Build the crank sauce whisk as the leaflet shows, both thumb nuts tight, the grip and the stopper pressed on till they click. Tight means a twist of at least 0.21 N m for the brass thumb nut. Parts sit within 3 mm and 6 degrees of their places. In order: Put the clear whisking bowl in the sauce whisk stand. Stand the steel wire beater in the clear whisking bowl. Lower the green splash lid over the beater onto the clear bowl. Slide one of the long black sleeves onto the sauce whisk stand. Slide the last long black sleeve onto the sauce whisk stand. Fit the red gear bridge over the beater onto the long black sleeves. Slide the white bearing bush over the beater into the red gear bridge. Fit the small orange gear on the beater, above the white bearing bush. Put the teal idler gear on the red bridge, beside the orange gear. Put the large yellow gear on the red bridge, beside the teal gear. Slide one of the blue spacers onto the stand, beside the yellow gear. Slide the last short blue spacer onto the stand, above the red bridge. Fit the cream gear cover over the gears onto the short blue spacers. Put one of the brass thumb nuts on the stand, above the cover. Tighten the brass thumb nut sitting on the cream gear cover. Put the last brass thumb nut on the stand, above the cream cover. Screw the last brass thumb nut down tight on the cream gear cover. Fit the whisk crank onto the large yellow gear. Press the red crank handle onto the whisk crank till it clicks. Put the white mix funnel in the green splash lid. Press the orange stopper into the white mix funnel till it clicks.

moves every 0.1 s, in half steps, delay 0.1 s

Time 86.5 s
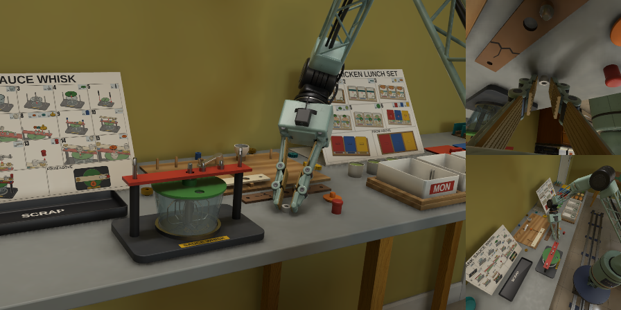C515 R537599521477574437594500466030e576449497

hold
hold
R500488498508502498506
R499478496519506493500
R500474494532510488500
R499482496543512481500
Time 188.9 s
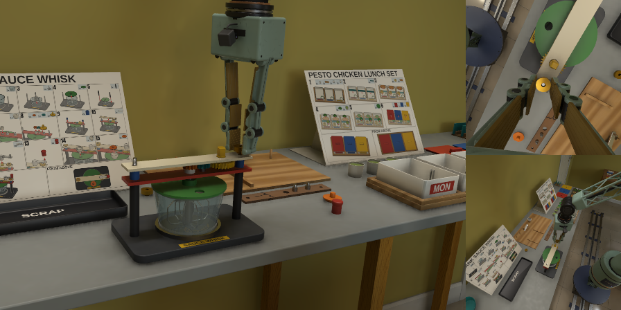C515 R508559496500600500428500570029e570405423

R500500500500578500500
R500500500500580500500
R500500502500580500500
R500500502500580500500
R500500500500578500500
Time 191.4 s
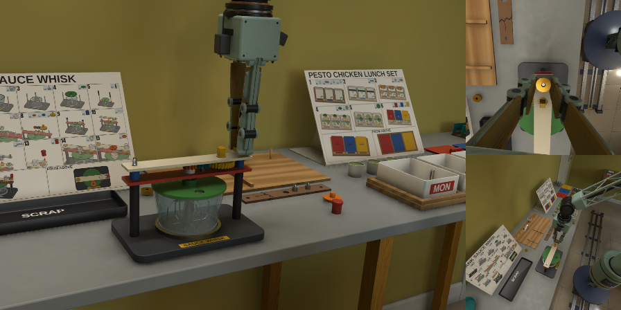C515 R508559496500600500531500405029e569405423

R500502502500580500500
R500502500500578500500
R500502502500576500500
R500502500502570500500
R500502502500556500500
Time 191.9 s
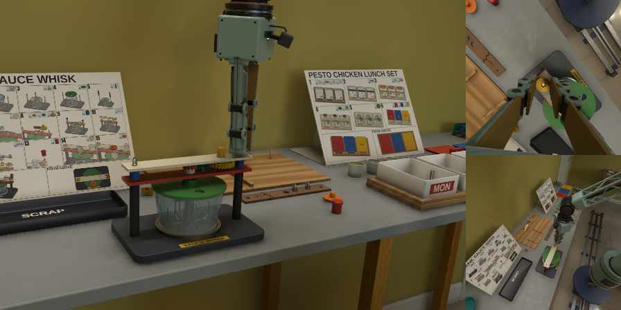C515 R508559496500600500462500407028e569406423

R500500500500532500500
R500500502500512500500
hold
hold
R500500500502500500510
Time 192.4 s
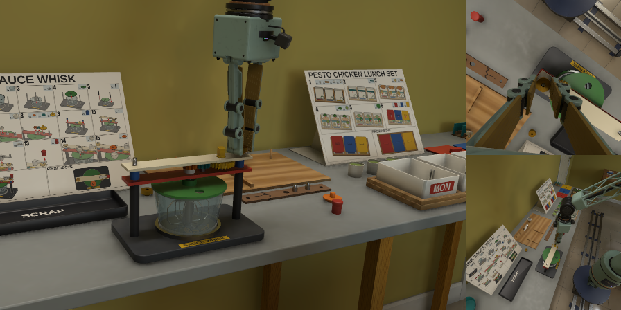C515 R508559496500600500444500417028e570405423

R500500500502500500507
hold
hold
hold
hold
R500500500500476500500
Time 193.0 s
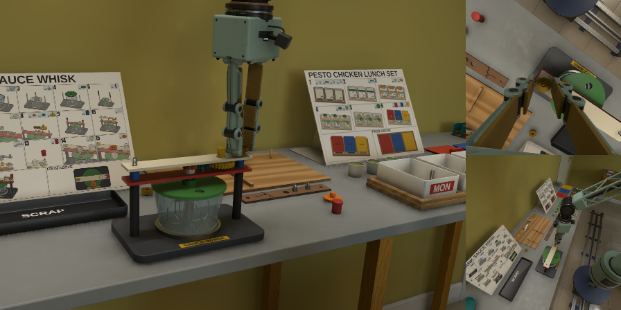C515 R508559496500600501444501417036e570405423

R500500500500452500500
R500500500500432500500
R500500500500422500500
R500500500500418498500
R500500500500418498500
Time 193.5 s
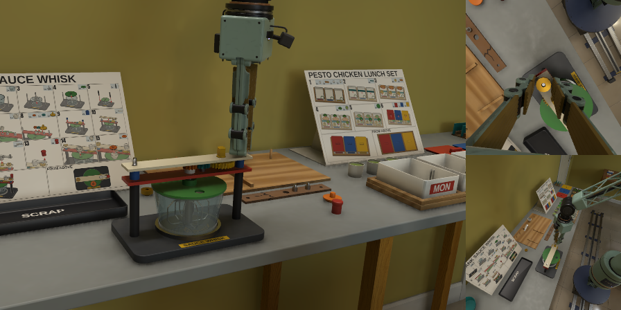C515 R508559496500600501485501401036e570405423

R500502500500418500500
R502500500498416500500
R500500500498418500500
R500500500500418500500
R500500500500418500500
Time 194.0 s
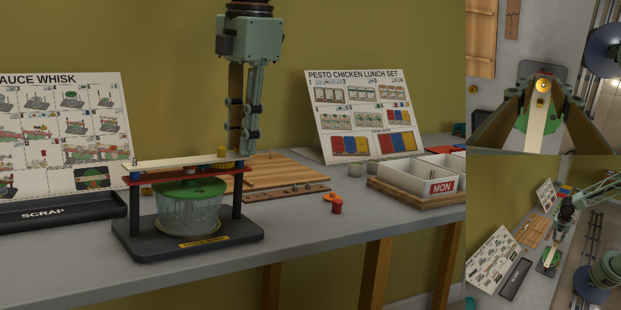C515 R508559496500600500557500418036e570405423

R500500500500418500500
R500500500500418500500
R500500500500418500500
R500500500500418500500
R500500500500418500500
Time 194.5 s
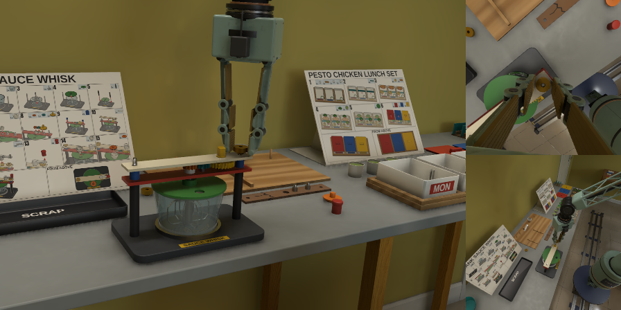C515 R508559496500600500598500479036e570405423

R500500500500416500500
R500500500500418500500
R500500500500418498500
R500500500500418500500
R498500500500418500500
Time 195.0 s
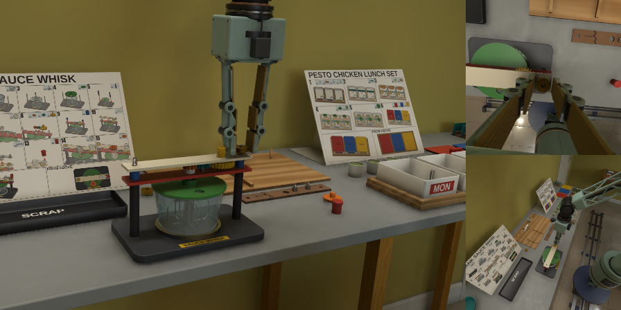C515 R508559496500600500586500552036e569405423

R500500500500418500500
R500500500500418500500
R502500500500418500500
R500500500500418500500
R500500500500416500500
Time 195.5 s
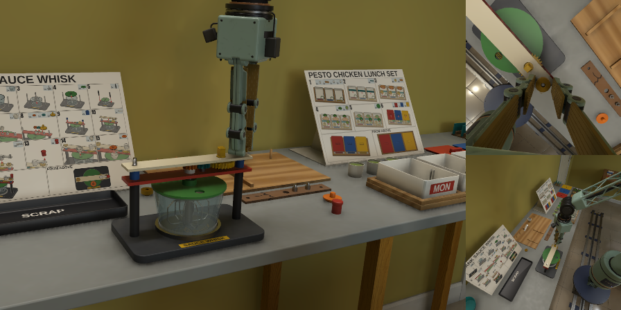C515 R508559496500600500527500596036e569405423

R500500500500416500500
R500500500500418500500
R500500500500418500500
R500500500500418500500
R500500500500418500500
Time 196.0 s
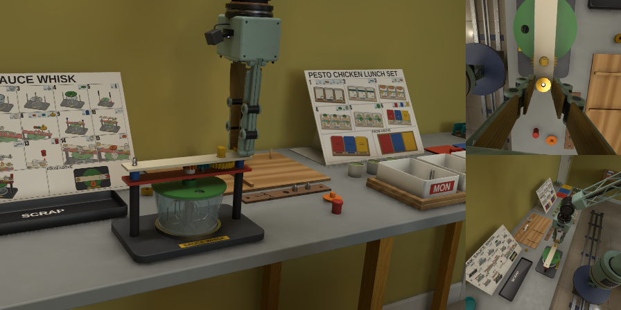C515 R508559496500600500453500588036e569405423

R500500500500420500500
R500500500500428500500
R500500500500442500500
R500500500500466500500
hold
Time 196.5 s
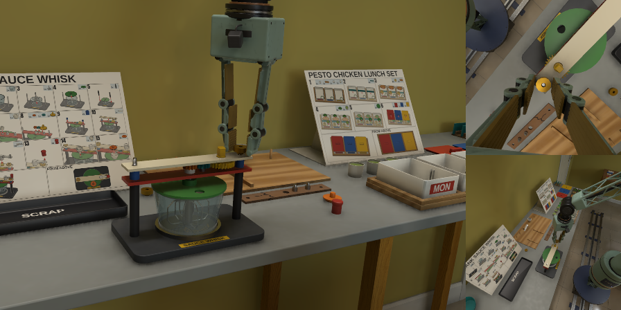C515 R508559496500600500407500537036e569405423

hold
hold
R500500500500500500464
hold
hold
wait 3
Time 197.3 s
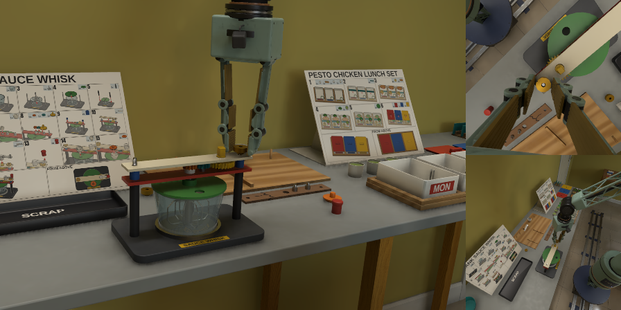C515 R508559496500600500406500535036e569406423

hold
hold
hold
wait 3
R500498500500524500500
R500498500500548500500
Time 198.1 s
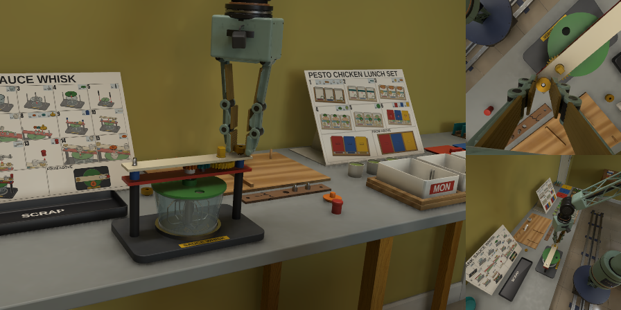C515 R508560496500600500406500535027e569406423

R500498500500568500500
R500498500500576500500
R500498500500582500500
R500498500500582500500
R500498500500582500500
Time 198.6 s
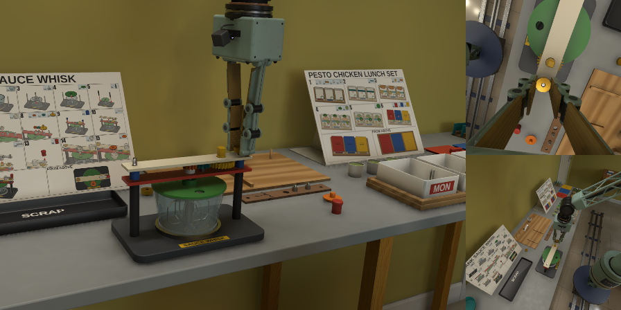C515 R508560496500600500442500581027e569406423

R500498500500582500500
R500498500502582500500
R500498500502582500500
R500498500500582500500
R500498502500584502500
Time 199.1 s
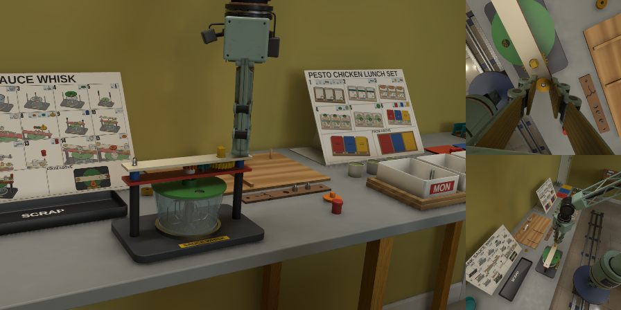C515 R508560496501600500513500599027e569406423

R500498502500584500500
R500498500502582500500
R500498500502582500500
R500498502500582500500
R500498502500582500500
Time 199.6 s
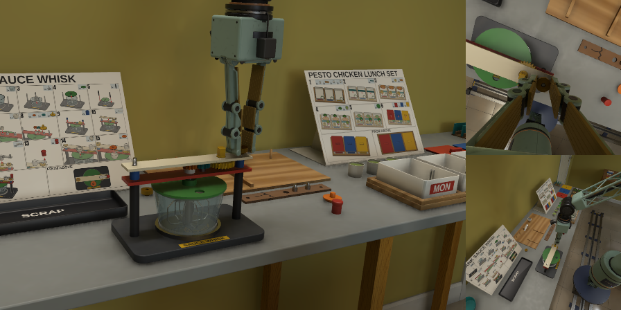C515 R508560496500600500578500563027e569405423

R500498502500582500500
R500498502500584500500
R500498502502582500500
R500500502502582500500
R500500502500582500500
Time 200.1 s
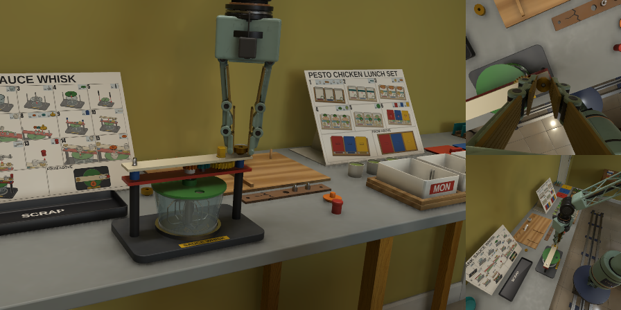C515 R508560496500600500600500493027e569406423

R500500502500582500500
R500500502502582500500
R500500502502582500500
R500500502502582500500
R500500502500582500500
